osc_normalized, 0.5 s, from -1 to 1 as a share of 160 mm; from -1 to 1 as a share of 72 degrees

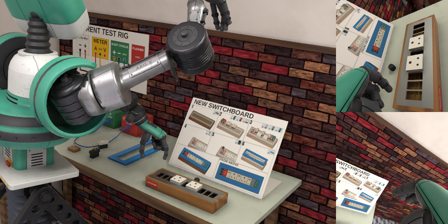R 475 -148 607, 0 0 -100, 100 0 0, 96, tips 15 -12 123, 21 106 124, 4 106 125, -13 107 122, -28 104 102. L 461 57 104, -1 0 -100, -77 63 0, 45, tips 15 -6 125, 15 -88 125, 7 -44 74, -10 -40 66, -22 -39 59. Base. Camera -392 -1102 744, 59 75 -31, 80 -60 6

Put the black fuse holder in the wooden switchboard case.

[0.000, 0.000, 0.000, 0.000, 0.000, 0.000, -1.00, 0.000, 0.000, 0.000, 0.000, 0.000, 0.000, 0.000, 0.000, 0.000, 0.000, 0.000, 0.000, 0.000, 0.000, 0.000, -0.199, 0.705, 0.004, 0.006, -0.002, 0.291, 0.08, 0.000, 0.000, 0.000, 0.000, 0.000, 0.000, 0.000, 0.000, 0.000, 0.000, 0.000, 0.000, 0.000, 0.000, 0.000, 0.000, 0.000, 0.000]
